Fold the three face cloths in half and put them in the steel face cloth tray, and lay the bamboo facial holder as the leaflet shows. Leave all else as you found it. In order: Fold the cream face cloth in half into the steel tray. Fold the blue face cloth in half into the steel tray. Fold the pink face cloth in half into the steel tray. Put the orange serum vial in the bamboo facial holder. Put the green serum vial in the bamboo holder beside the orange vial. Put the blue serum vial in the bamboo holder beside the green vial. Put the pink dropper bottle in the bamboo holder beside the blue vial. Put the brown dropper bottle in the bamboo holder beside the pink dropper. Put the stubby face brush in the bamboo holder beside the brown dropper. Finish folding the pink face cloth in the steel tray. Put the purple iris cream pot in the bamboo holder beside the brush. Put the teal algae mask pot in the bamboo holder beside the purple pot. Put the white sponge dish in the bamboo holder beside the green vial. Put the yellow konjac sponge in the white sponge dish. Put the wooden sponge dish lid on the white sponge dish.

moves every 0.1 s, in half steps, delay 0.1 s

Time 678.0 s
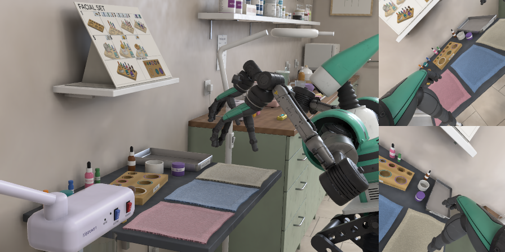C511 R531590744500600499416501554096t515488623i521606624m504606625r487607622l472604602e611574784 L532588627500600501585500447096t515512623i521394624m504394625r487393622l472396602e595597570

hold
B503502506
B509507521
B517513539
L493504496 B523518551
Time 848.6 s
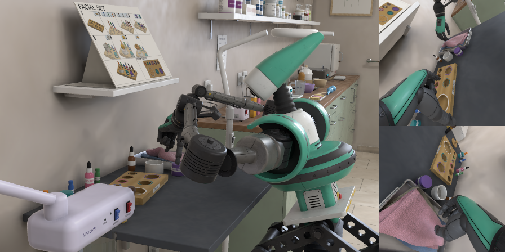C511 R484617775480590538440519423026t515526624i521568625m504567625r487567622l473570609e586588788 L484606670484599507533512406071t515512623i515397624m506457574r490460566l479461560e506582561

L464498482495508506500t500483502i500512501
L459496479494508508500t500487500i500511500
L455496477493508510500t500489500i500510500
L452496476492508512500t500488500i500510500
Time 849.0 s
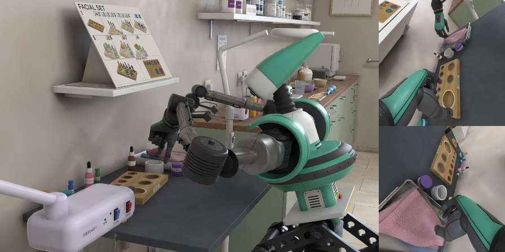C511 R484617775480590538440519423026t515526624i521568625m504567625r487567622l473570609e586588788 L477606667480598505528510405047t515495625i515409626m506457574r490460566l479461560e506582561

L447496476490510511500t500488500i500510500
L446496475490510511500t500491500i500510500
L442496473491510513500t501500500i500502500
L440496472491512513500t501489498i501513498m500500498r500500498l500500498
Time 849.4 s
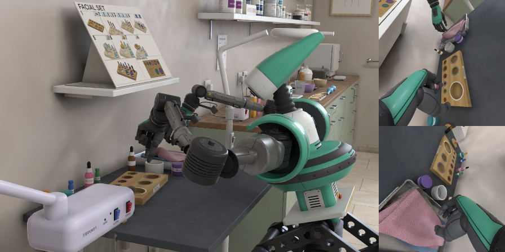C511 R484617775480590538440519423026t515526624i521568625m504567625r487567622l473570609e586588788 L464605661471596499520505402026t515480625i515423626m506457574r490460566l479461560e507583560

L438500471492512512500t500498500i500505500m500499500r500499500l500500499
L436504472492512512500t500492498i501511498m500500499r500500499
L433510473495514513500t500503500i500498500m500500501r500500501l500500501
L432514475498514513500
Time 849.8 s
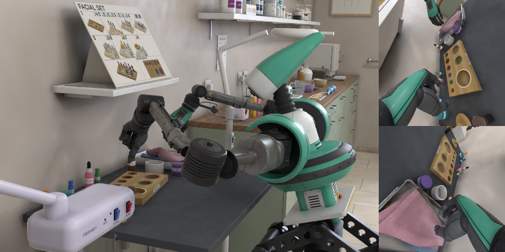C511 R484617775480590538440519423026t515526624i521568625m504567625r487567622l473570609e586588788 L450606655463593497511501401015t515474623i516432625m506456573r490460565l479461559e506584561

L432518475499514511500t500504501i499495501
L433518477500516509500
L433520477500516509500e491500509
L434520480502514510500
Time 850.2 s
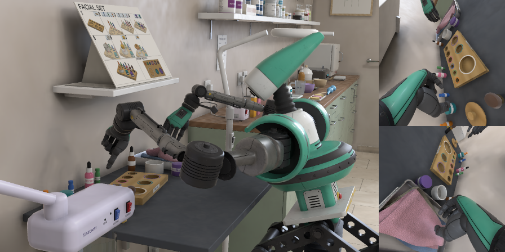C511 R484617775480590538440519423026t515526624i521568625m504567625r487567622l473570609e586588788 L435609650456590501499501400022t515478624i515427625m506457574r490460566l479461560e505585562

L435518478502514510500
L437520479500514509500
L438518480500514509500
L442516482500514509500
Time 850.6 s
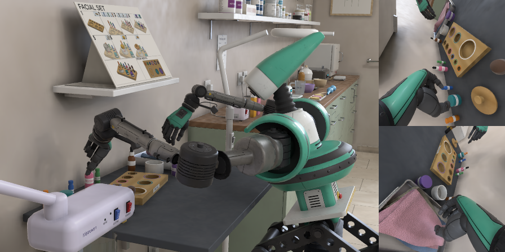C511 R484617775480590538440519423026t515526624i521568625m504567625r487567622l473570609e586588788 L423613646451587506490501401022t515479624i515427625m506457574r490460566l479461560e502586565

L446516482501512507500
L450514484501512507500
L453514483501510507500
L456512485501510507500
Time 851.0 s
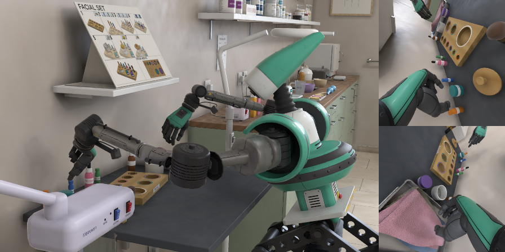C511 R484617775480590538440519423026t515526624i521568625m504567625r487567622l473570609e586588788 L411617642448585511480501402022t515479624i515427625m506457574r490460566l479461560e498588570

L462512487499508506500
L467508490500506504500
L481504493500504504500
hold
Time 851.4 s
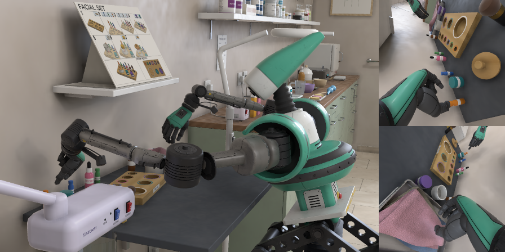C511 R484617775480590538440519423026t515526624i521568625m504567625r487567622l473570609e586588788 L401619639445582515474500403022t515479624i515427625m506457574r490460566l479461560e494590576

L500498500500500500500
hold
L502500501
hold
hold
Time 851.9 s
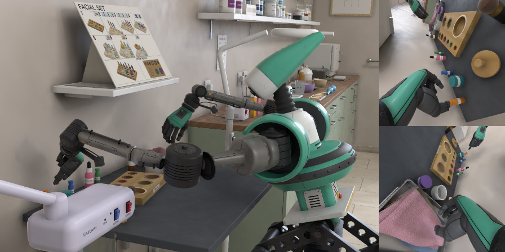C511 R484617775480590538440519423026t515526624i521568625m504567625r487567622l473570609e586588788 L401619639445582515474500404022t515479624i515427625m506457574r490460566l479461560e493590577

L496502500
L492508498
L489512499499502502500
L487514498
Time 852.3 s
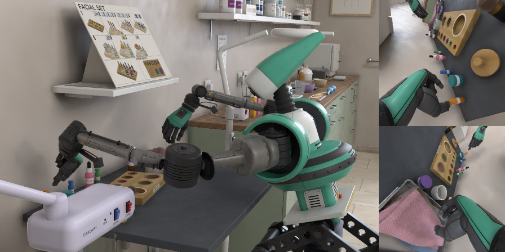C511 R484617775480590538440519423026t515526624i521568625m504567625r487567622l473570609e586588788 L400621639445582515474500404022t515479624i515427625m506457574r490460566l479461560e493590577

L486516497502502501500
L486516497502502501500
L484516496499502502500
L483518498499502502500
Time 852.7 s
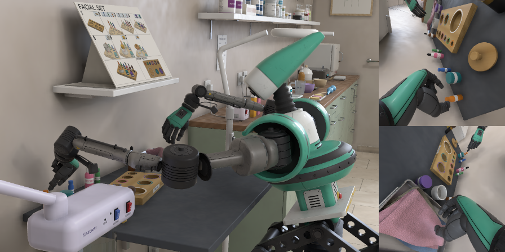C511 R484617775480590538440519423026t515526624i521568625m504567625r487567622l473570609e586588788 L397624639444581517472500404022t515479624i515427625m506457574r490460566l479461560e492592580

L485520499
L484520501499502502500
L486520502e491500518
L487518504
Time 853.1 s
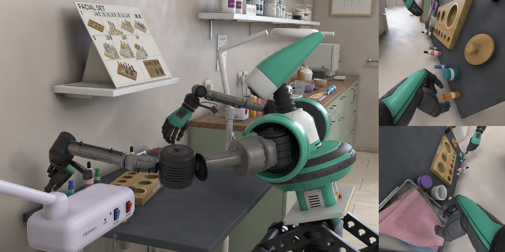C511 R484617775480590538440519423026t515526624i521568625m504567625r487567622l473570609e586588788 L394628638444581517471500404022t515479624i515427625m506457574r490460566l479461560e490593584

L487516503
L489514504
L490514502
L492510503
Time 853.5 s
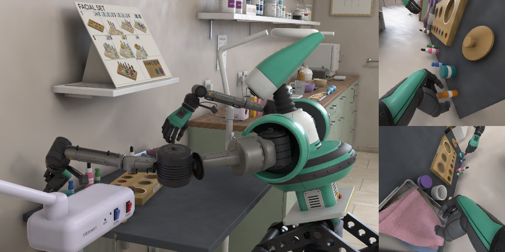C511 R484617775480590538440519423026t515526624i521568625m504567625r487567622l473570609e586588788 L391632639444581517470499404022t515479624i515427625m506457574r490460566l479461560e488593588

L496506503
hold
hold
hold
Lt500495500i500505500
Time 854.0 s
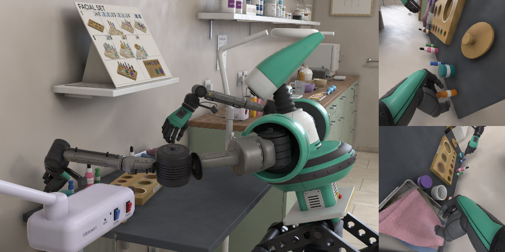C511 R484617775480590538440519423026t515526624i521568625m504567625r487567622l473570609e586588788 L390633640444581517470499404022t515479624i515427625m506457574r490460566l479461560e487594590

hold
Lt500495500i500505500
Lt500496500i500505500
Lt500496500i500505500
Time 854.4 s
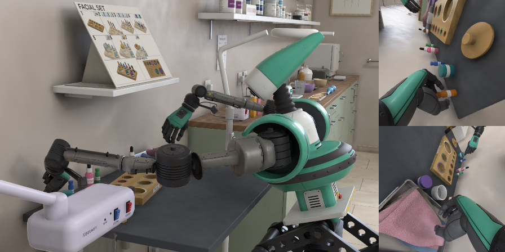C511 R484617775480590538440519423026t515526624i521568625m504567625r487567622l473570609e586588788 L390633640444581517471499404015t515474624i515432625m506457574r490460566l479461560e487594590

Lt500496500i500505500
Lt499496500i500506500
Lt500496500i501506500
Lt500496500
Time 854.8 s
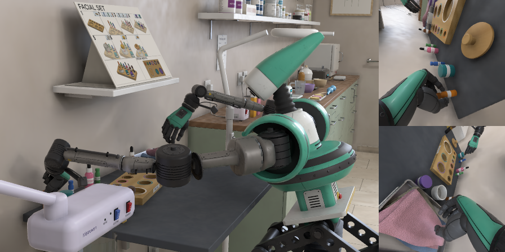C511 R484617775480590538440519423026t515526624i521568625m504567625r487567622l473570609e586588788 L390633640444581517471499404007t515469624i515438626m506457574r490460566l479461560e487594590

Lt501496498i501505498
Lt501491497i501509496m500500497r500500497l500500498
Lt501487496i502513495l501500497
Lm500500497r500500497
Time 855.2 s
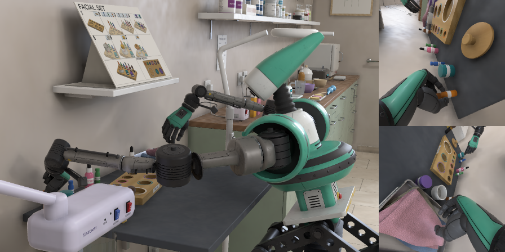C511 R484617775480590538440519423026t515526624i521568625m504567625r487567622l473570609e586588788 L390633640444581517471499404005t515468624i516440625m506456573r490460564l479461558e487594590

Lt501487496m500500497r500500497l501499497
Lm500500497r500500497
Lm500500497r500500497l500500498
Li501513496m500500497r500500497l500500498
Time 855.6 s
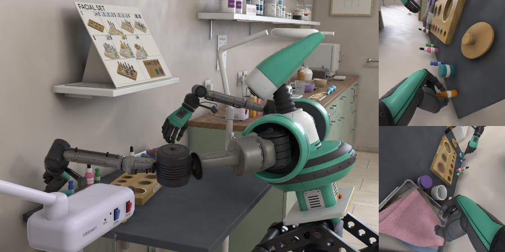C511 R484617775480590538440519423026t515526624i521568625m504567625r487567622l473570609e586588788 L390633640444581517471499404004t515467624i516440625m506456569r490460561l479460555e487594590

L501494498m500500497l500500498
L503484499m500500497r500499498l500499498
L503476499503500499500i502513495m500500497l500499498
L505470498
